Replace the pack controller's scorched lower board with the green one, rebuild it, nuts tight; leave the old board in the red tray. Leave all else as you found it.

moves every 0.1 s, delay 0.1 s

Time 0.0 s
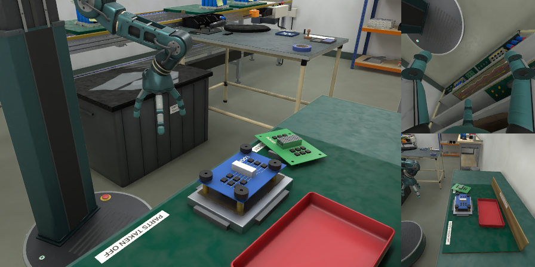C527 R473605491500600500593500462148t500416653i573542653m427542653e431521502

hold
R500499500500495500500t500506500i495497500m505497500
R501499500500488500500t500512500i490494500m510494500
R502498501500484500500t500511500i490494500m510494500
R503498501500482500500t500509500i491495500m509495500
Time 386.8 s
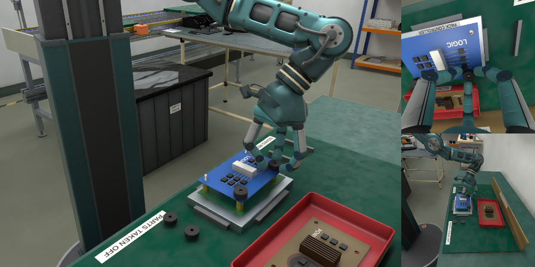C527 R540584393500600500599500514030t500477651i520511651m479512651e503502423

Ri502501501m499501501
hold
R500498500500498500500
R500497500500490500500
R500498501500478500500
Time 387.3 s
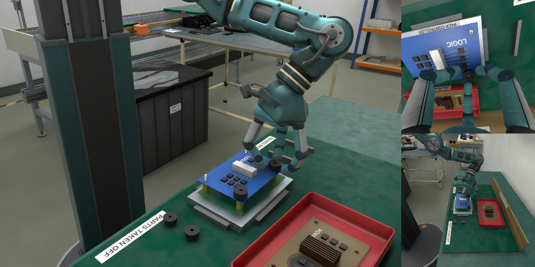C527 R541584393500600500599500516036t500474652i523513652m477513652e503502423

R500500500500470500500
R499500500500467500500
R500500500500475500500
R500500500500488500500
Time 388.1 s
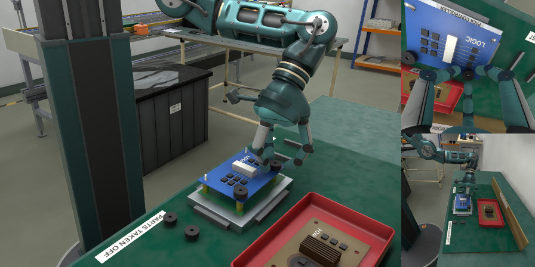C527 R541583393500600500578500562035t500474652i523513652m477513652e496510429

R499492500t500499500i501500500m499500500
R496485499500499500500
R484487493500498500500
R471493486500498500500
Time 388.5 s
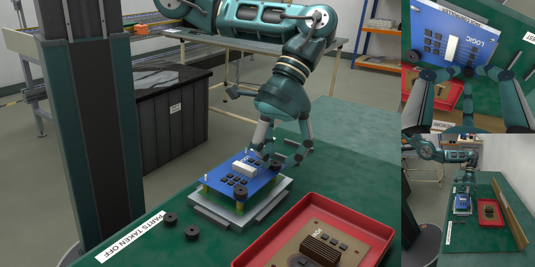C527 R540580393500600500578500563036t500473652i523513652m477513652e494511430

R461497481500498500500
R457499479500498500500
R456500478500498500500
R456500478500497500500
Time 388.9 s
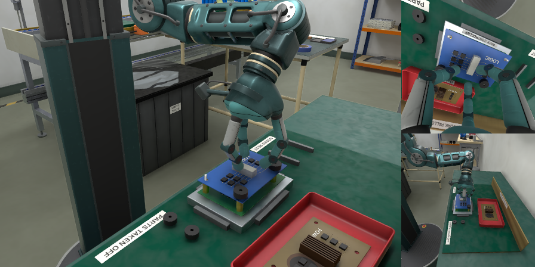C527 R524578386500600500576500565037t500473652i523513652m477513652e481518431

R456500479
R457500480499498500500
R460501481499497501500
R463503482
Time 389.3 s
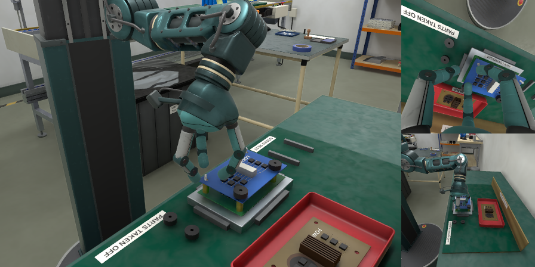C527 R505578376501600500573499568037t500473652i523513652m477513652e468522432

R471512485500498500500
R479523490500497500500
R490528495
R497527499499498500500
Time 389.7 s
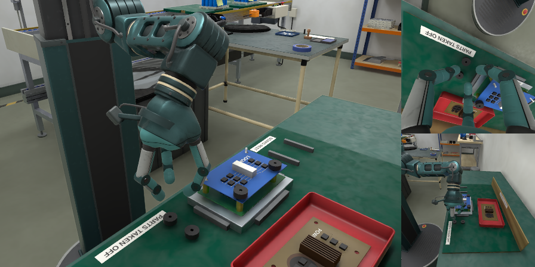C527 R492583370501600501571499571037t500473652i523513652m477513652e463523433

R500521500499497500500
R500514501
R501507500500499500500
hold
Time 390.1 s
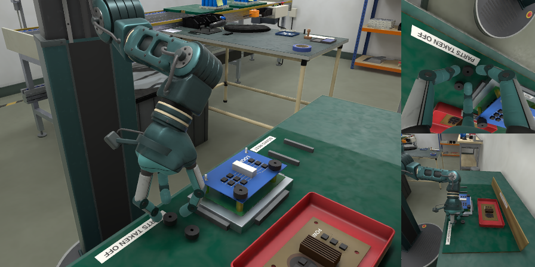C527 R491592370500600500568500573037t500473652i523513652m477513652e462523433

hold
hold
hold
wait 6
R500504500
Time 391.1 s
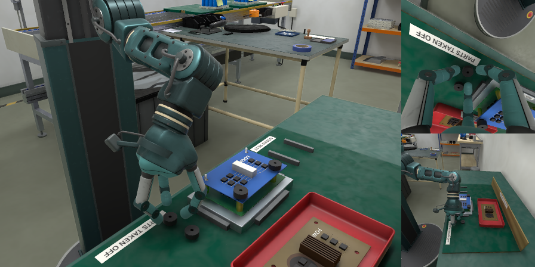C527 R491593370500600500568500573037t500473652i523513652m477513652e463523433

R500509499
R500510499
R500508499t500502500i498499500m502499500
R500505500t500504500i496498500m504498500
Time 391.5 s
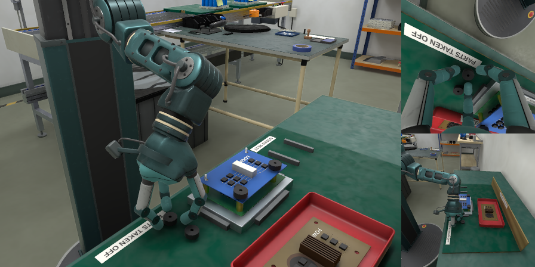C527 R491597369500600500568500573037t500473652i523513652m477513652e463523432

R500502500t500504500
Rt500504500i496498500m504498500
R500500500t500504500i496498500m504498500
Rt500504500i496498500m504498500
